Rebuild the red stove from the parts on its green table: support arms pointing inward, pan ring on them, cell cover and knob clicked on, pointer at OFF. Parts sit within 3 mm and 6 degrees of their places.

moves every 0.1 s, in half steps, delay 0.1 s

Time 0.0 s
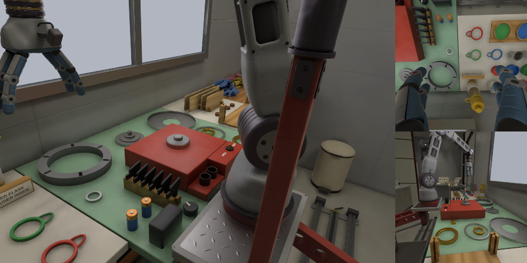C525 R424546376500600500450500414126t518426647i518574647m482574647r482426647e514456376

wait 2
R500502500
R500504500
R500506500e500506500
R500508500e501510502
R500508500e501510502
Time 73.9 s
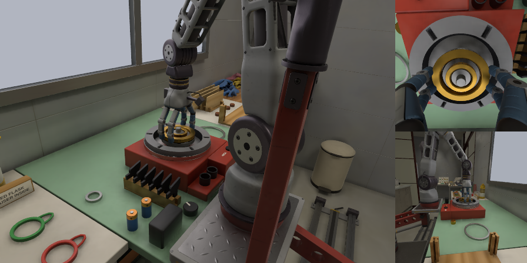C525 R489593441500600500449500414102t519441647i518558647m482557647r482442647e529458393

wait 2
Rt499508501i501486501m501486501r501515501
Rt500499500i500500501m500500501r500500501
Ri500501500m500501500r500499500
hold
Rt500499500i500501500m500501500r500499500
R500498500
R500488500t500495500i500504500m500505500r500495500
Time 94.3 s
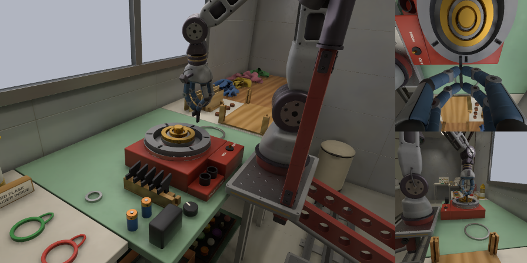C525 R506577462511599513414502550000t518492646i518508646m482508646r482492646e571456436

R500500500
hold
hold
hold
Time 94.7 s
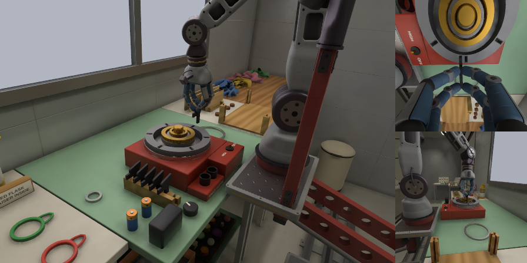C525 R506577462510599513414502550000t518492646i518508646m482508646r482492646e572456436

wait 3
R491502498
R483504499501500502500
R481506499
R485504500501502502500
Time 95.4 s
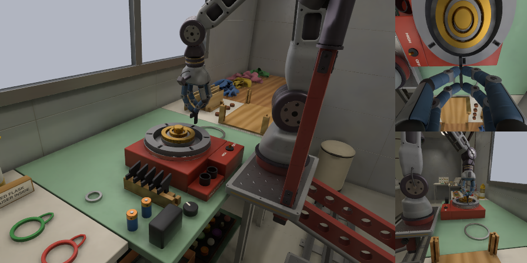C525 R503578462510599514414502550000t518492646i518508646m482508646r482492646e569456436

R492508500
R498510499
R499514498
R500516500
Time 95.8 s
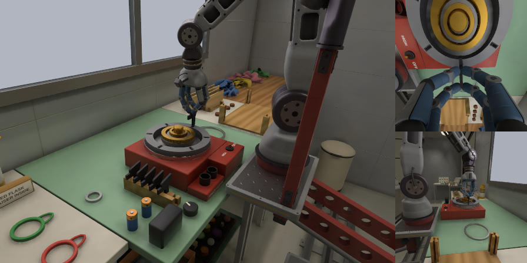C525 R502580462509599514414501551000t518492646i518508646m482508646r482492646e567456437

hold
hold
hold
R500512500
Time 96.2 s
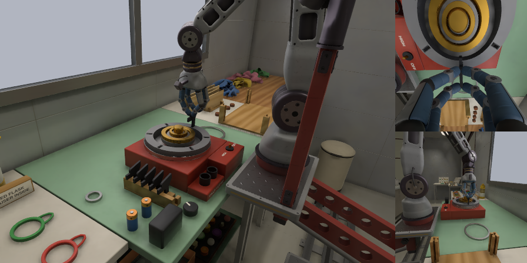C525 R502581462509599514414501551000t518492646i518508646m482508646r482492646e565456437

R502522499
R502524499
R499518498
hold
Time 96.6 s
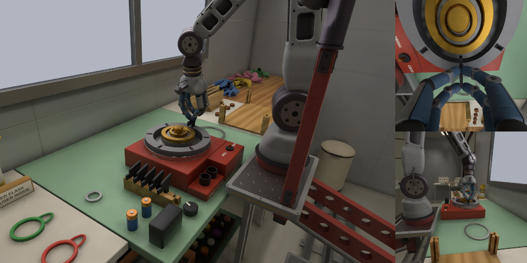C525 R502585462509599514414501551000t518492646i518508646m482508646r482492646e563457438

R500502500
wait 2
Rt500511495i501483492m501482491r501517492
Rt500504499i500494498m500494498r500506498
R500498500t500499500i500501500m500501500r500499500
hold
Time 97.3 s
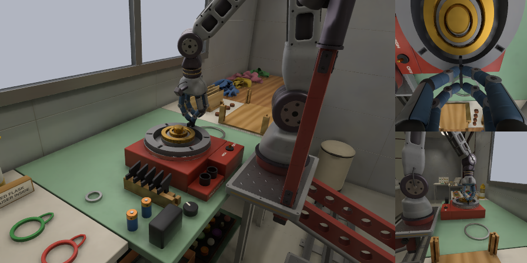C525 R502586461509599514414501551002t518491646i518509646m482509646r482491647e562457438

Rt500499499
Ri500500499m500500499r500500499
hold
R500496500
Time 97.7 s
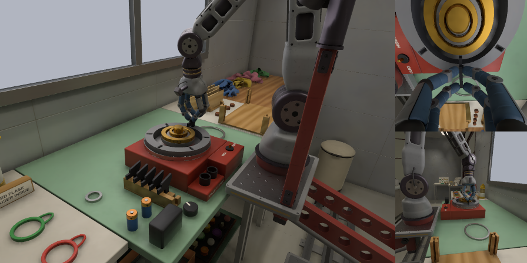C525 R502586461509599514414501551005t518489646i518510646m482511646r482490646e562457438

R500478500
R500460492
R494464458500498500500i500501500m500501500r500499500
R487480420t500499501i500501501m500501501r500498501
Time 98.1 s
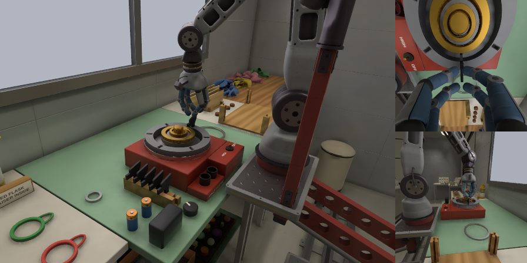C525 R502580458509599514414501551005t518490645i518510646m482511646r482490646e567456436

R482494401i500502501
R482504397500498500500t500498501m500501501
R482512395r500499500
R481514393
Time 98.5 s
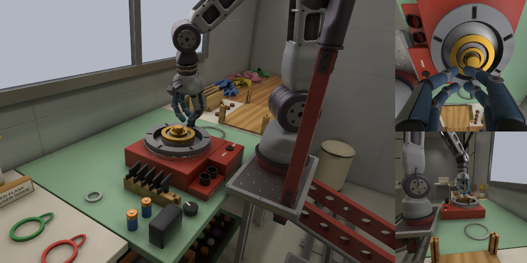C525 R498580436509598515413500549008t518488646i518512646m482512647r482488647e564457434

R482520395498498501500
R482524395
R482532397
R484538401500498500500
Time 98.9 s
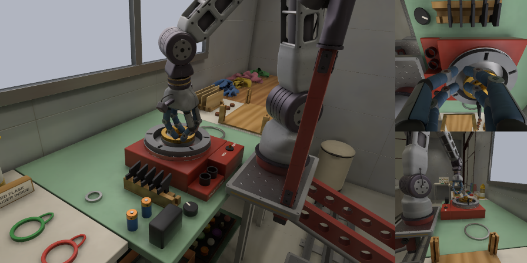C525 R495584416509598515413500548008t518488647i518512646m482512647r482488647e557458429

R487548418
R488554439
R492536467
hold
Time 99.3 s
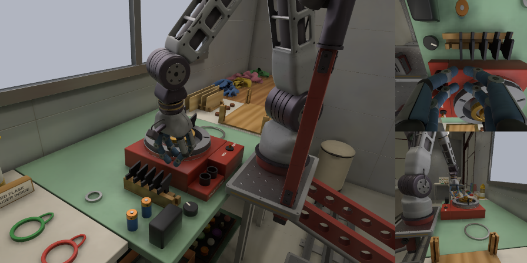C525 R492594400509598516412500548008t518488647i518512646m482512647r482488647e543462418

R500500500
hold
hold
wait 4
R488508481
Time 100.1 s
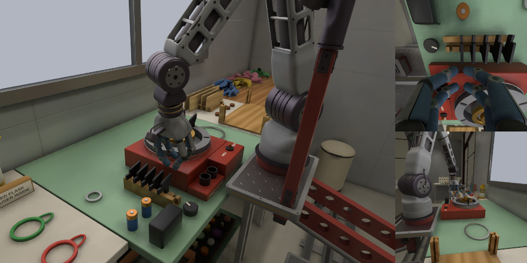C525 R492594400509598515412500548008t518488647i518512646m482512647r482488647e544462418

R476518461
R477530463500502500500
R484534475
R490534488
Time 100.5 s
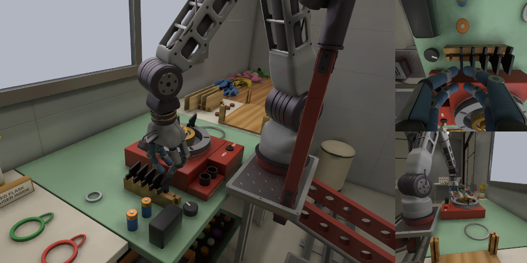C525 R488598394509598515412500548008t518488647i518512646m482512647r482488647e538465414

R496530495
R500518500
hold
hold
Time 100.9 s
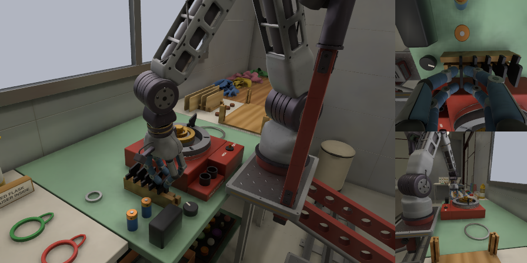C525 R487604392509598515413500549008t518488647i518512646m482512647r482488647e533468411

hold
Rt500503500i500497500m500496500r500503500
Rt500505500i500495500m500495500r500505500
Rt500505500m500495500
Rt500500499i500498500m500499500r500501500
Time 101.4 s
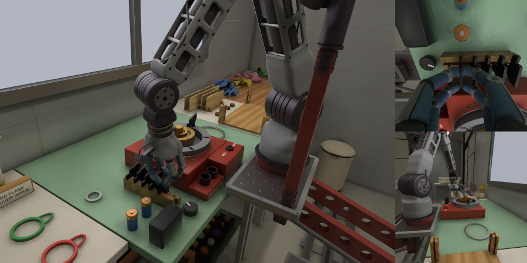C525 R487604392509598515413500549003t518490647i518510647m482510647r482490647e533468411

Rt500506497i500491496m500490495r500509496
Rt500512494i500482491m500481490r500518491
Rt500517491i500476486m500475485r500525486
Rt500516492i500477487m500476487r500524487
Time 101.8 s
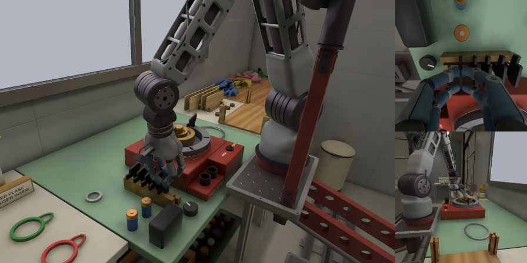C525 R487604392509598515413500549001t518492646i518508646m482508646r482491646e533468411

R500492500
R500478500
R500462500
R500448500501498502500
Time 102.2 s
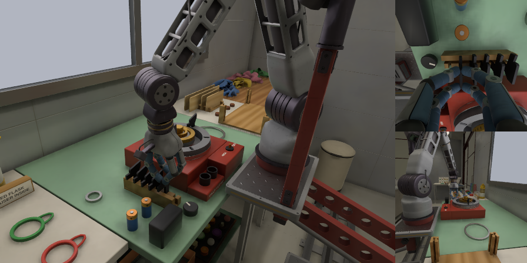C525 R487599392509598515413500549000t518492646i518508646m482508646r482491646e536466413

R500434508500488500500
R498422521500476500500
R493422542500470500500
R489430564500466500500
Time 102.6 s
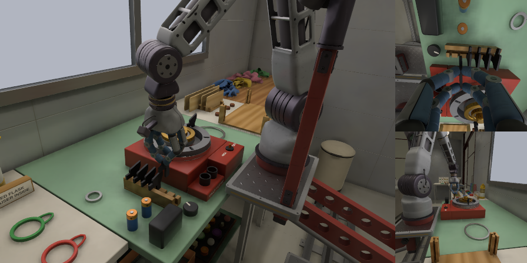C525 R486584397505599516406500535000t518492646i518508646m482508646r482491646e547461420

R486444581500464500500
R485456592502462499500
R484466596502462499500
R485476598502464499500
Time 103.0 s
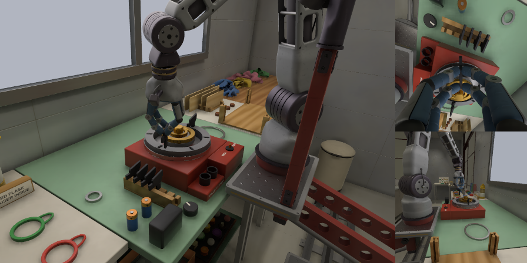C525 R483574416501599516400500507000t518492646i518508646m482508646r482491646e557458429

R484484601502464501500
R482490603501462502500
R482494603500462500500
R482500603502464499500
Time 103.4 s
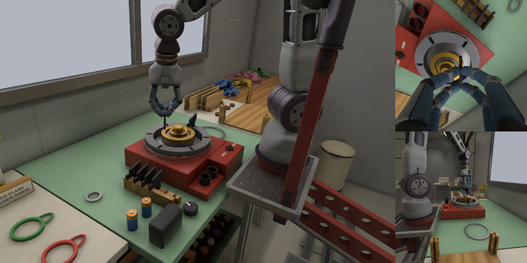C525 R479571438496599515402499479000t518492646i518508646m482508646r482491646e561457434

R484506601502464501500
R484512596502464501500
R486520581502470499500
R489528555500478500500
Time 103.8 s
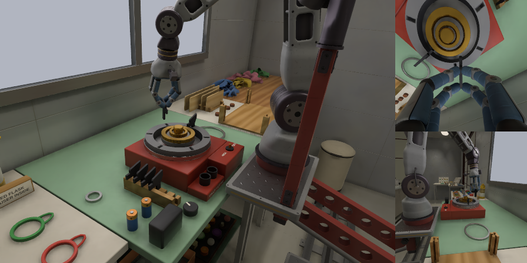C525 R476573457492599514410499457000t518492646i518508646m482508646r482491646e559457437

R494526529500486500500
hold
hold
R500500500
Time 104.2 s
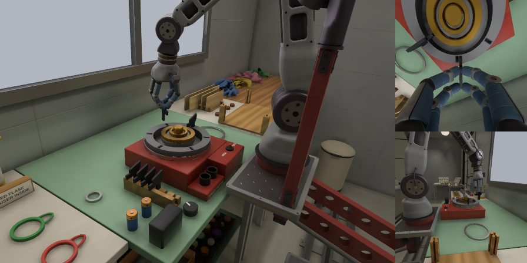C525 R475577462491599514413499450000t518492646i518508646m482508646r482491646e555458439

hold
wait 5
R508502498
R515506496500498500500
R515506496
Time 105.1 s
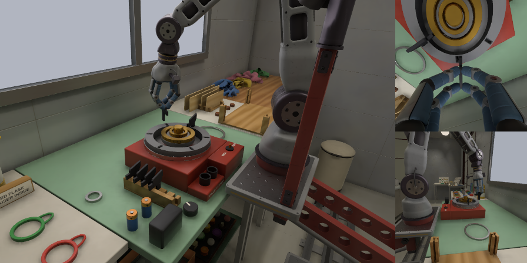C525 R476577462491599514414499450000t518492646i518508646m482508646r482491646e556458439

R512506497500498500500
R508508498
R502510499
R500514500
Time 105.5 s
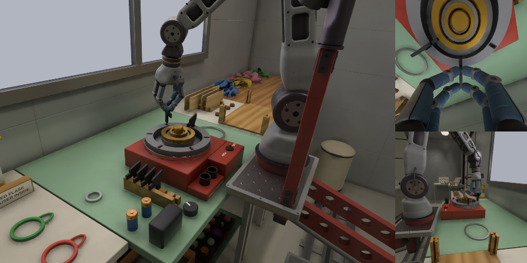C525 R478579462491599514414499449000t518492646i518508646m482508646r482491646e556458439

R500516500
Rm500478488
hold
R500500500
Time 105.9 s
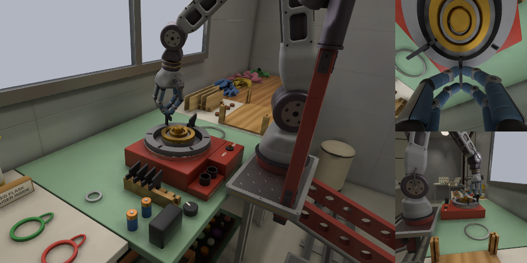C525 R478582462491599514414499449000t518492646i518508646m482508646r482491646e555458439

hold
hold
hold
R500510500
R500520500
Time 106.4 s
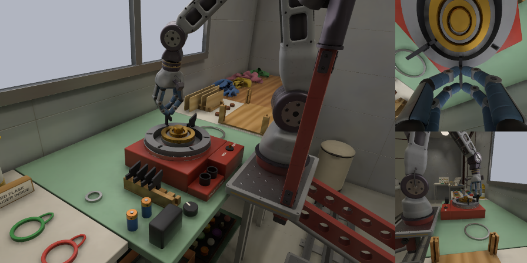C525 R478582462491599514414499449000t518492646i518508646m482508646r482491646e554458439

R500524500
R502518499
R500510500
hold
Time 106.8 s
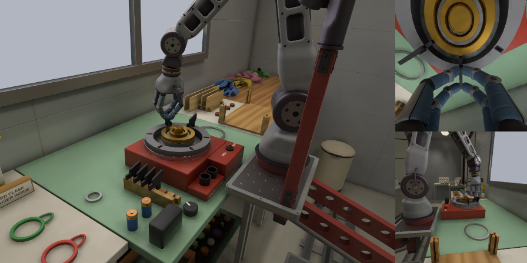C525 R478586462491599514414499449000t518492646i518508646m482508646r482492646e551459440

hold
Rt500508497i500488495m500488495r500512495
R500500500t500501500i500499500m500499500r500501500
Rt500499500i500501500m500501500r500499500
hold
Rt500499499i500500499m500500499r500500499
Ri500501499m500501499r500499499
hold
R500496500
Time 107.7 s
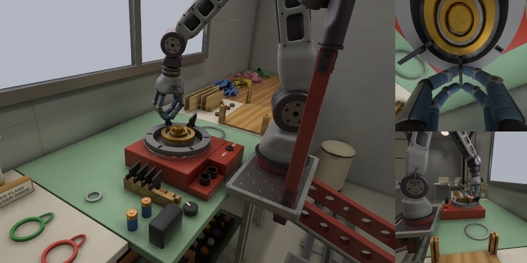C525 R478586462491599514414499449005t518489646i518511646m482510646r482489646e551459440

R500478500
R500462494500504500500
R504468465500518500500i500500501m500501501r500500501
R509484431500534500500t500499501i500501501r500499501
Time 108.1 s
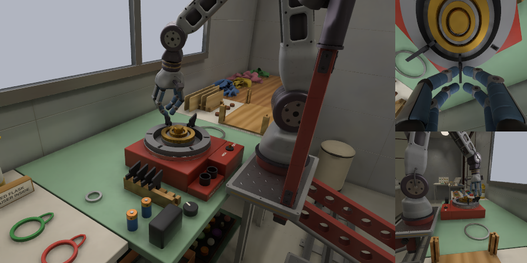C525 R479580458492599514411499454006t518489646i518511646m482511646r482489646e556458438

R511500409502544499500m500502501
R511510403500546500500t500499501
R511516401498548501500t500499500i500501500
R511520401498548501500
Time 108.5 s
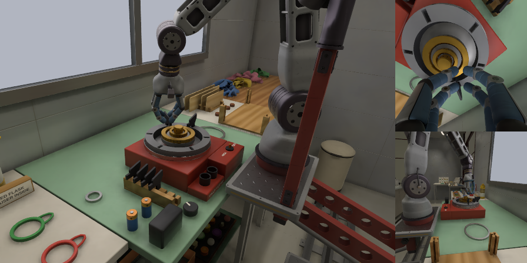C525 R481582438497598517401499486008t518488647i518512646m482512647r482488646e555458433

R511524401500548500500
R511526403498548501500
R512528405498548499500
R509530408498548499500
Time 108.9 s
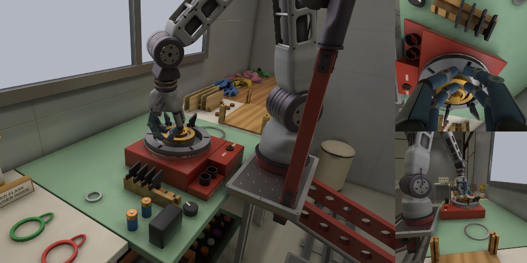C525 R484587417503598517402499522009t518488646i518512646m482512647r482488646e548460426

R508538419498544501500
R508538435498538501500
R506524463498524499500
R500508487
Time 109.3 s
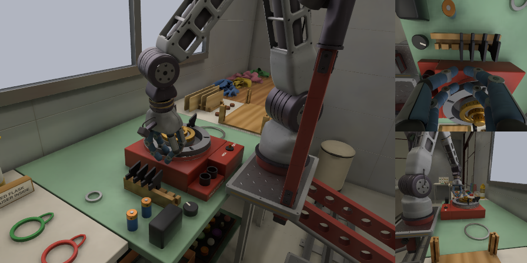C525 R486594403508598516412500547009t518488646i518512646m482512647r482488646e540463419

hold
hold
R501500502
hold
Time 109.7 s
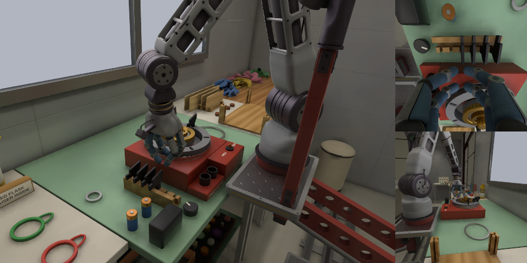C525 R486594403509598515412500548009t518488646i518512646m482512647r482488646e540463419

hold
hold
hold
R486508481
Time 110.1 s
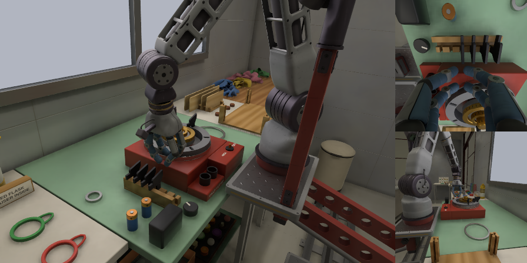C525 R486594403508599515412500548009t518488646i518512646m482512647r482488646e540463419

R473518464501500502500
R473530464
R483536476
R492536488500502500500
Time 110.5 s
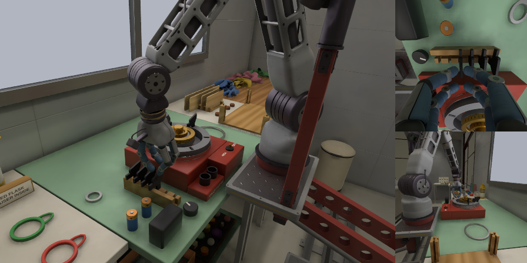C525 R481600396508598515412500548009t518488646i518512646m482512647r482488646e533468414

R499528496
R500516500500500500500
hold
hold
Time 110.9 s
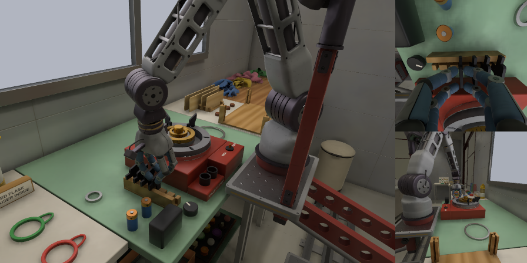C525 R481604396508598516412499548008t518488646i518512646m482512646r482488646e530469412

Rt500503500i500498500m500497500r500503500
Rt500504500i500496500m500496500r500505500
Rt500504500m500496500
Ri500496500m500500501r500501500
Rt500503498i500495497m500494497r500506497
Rt500509495i500486493m500484492r500515492
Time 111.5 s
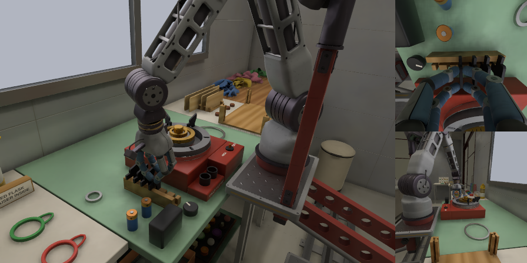C525 R481604396508598516412500548004t518490647i518510647m482510647r482490647e530469412

Rt500515492i500478488m500476487r500523488
Rt500516492i500478488m500476487r500523487
R500494500r500523488
R500480500
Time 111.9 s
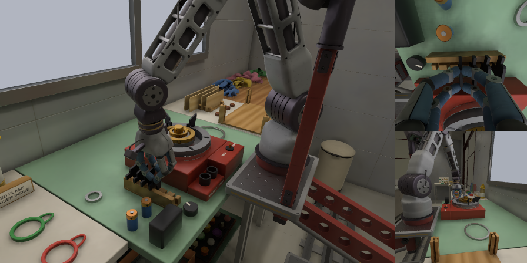C525 R481604396508598516412500548000t518492645i518508645m482508646r482492646e530469413

R500464500
R500452500500502500500
R506440507500510500500
R513430517500524500500
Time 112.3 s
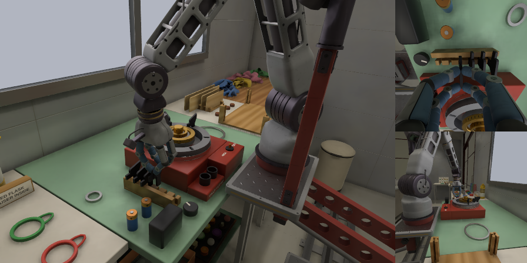C525 R481594396508598515414500551000t518492645i518508645m482508646r482492646e537465416

R526430532500536500500
R539434547500542500500
R550440558501546502500
R557450567502546501500
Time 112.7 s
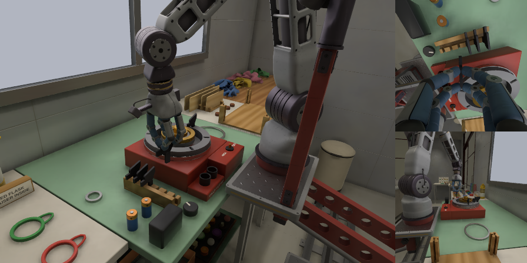C525 R487581404511599512430499571000t518492645i518508645m482508646r482492646e547461423

R560460570502546499500
R562468571502546499500
R564474575502546499500
R564480577502546499500
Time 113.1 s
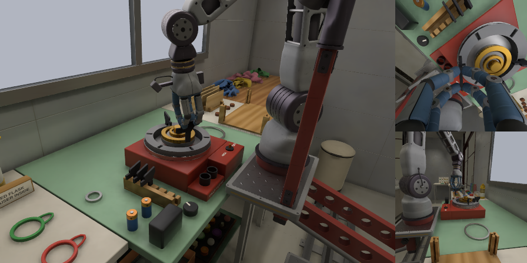C525 R501572419514599509459498591000t518492645i518508645m482508646r482492646e565456432

R563492573502544499500
R560506570502542499500
R547520555502536499500
R528534533502526499500
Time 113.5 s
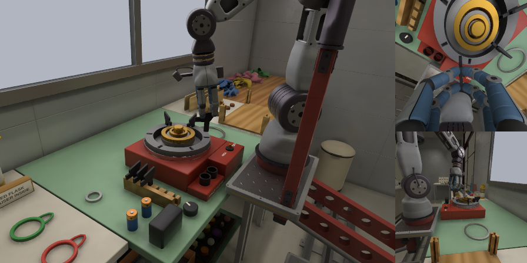C525 R515572436516599503494498600000t518492645i518508645m482508646r482492646e582456435

R511532516502514499500
R504516505
hold
hold
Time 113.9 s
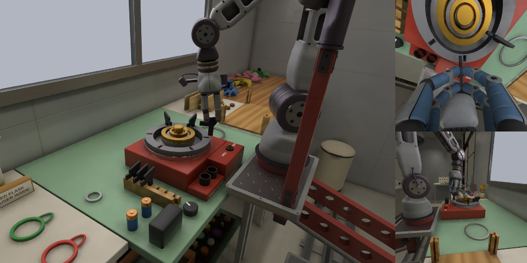C525 R517577438517599503500497600000t518492645i518508645m482508646r482492646e580456435

hold
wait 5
R494502508
R487506514501500502500
R487506514
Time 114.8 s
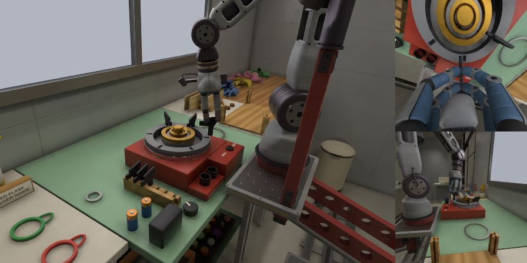C525 R516577439517599503500497600000t518492645i518508645m482508646r482492646e579456435

R491506511
R494508508
R497510503
R500514500
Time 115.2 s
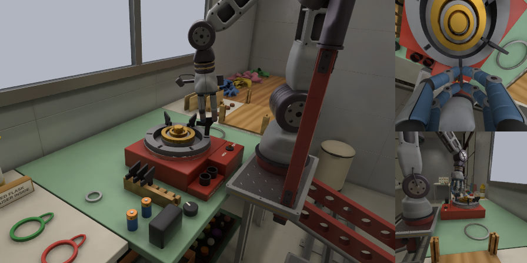C525 R514579441516599503500497600000t518492645i518508645m482508646r482492646e577456435

R500516500
R500510500
hold
hold
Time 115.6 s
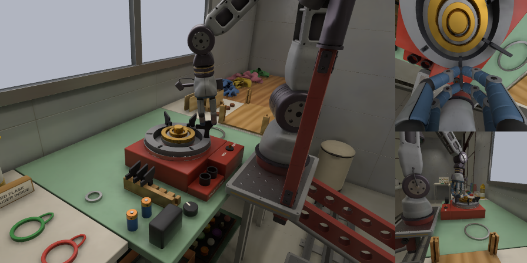C525 R514581441516599503500497600000t518492645i518508645m482508646r482492646e574456435

R499510498
R499522498
R500524500
R500518500
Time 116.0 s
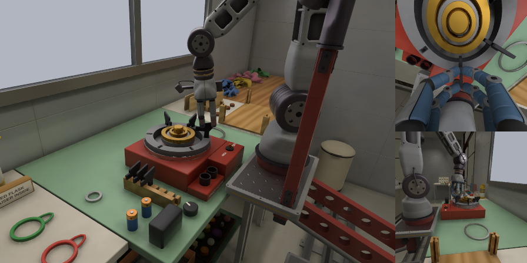C525 R514584441516599503500497600000t518492645i518508645m482508646r482492646e571456435

R499510498
hold
hold
hold
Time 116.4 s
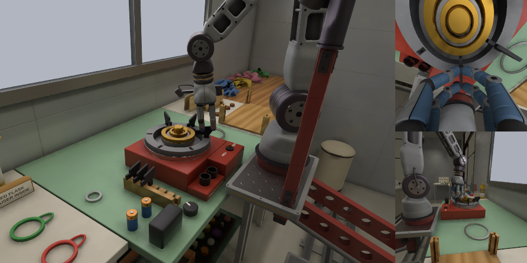C525 R514586441516599503500497600000t518492645i518508645m482508646r482492646e569456435

hold
R500500500t500510495i500485493m500484492r500515493
Rt500502499i500496499m500496499r500504499
Rt500499500i500501500m500501500r500499500
R500500500
Rt500499500i500501500
Rm500500499r500500499
hold
R500496500
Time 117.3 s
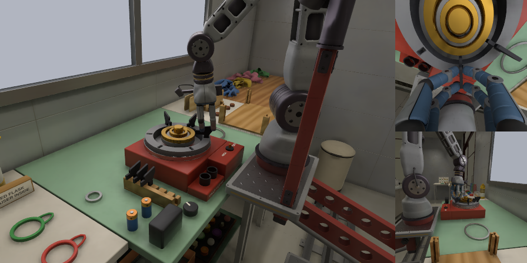C525 R514586441516599503500497600005t518489646i518511646m482511646r482490646e570456435

R500476500500498500500i500500499
R496456495500494500500
R476452474500476500500m500500501r500499501
R450462450499456498500t500499500i500501501m500501501
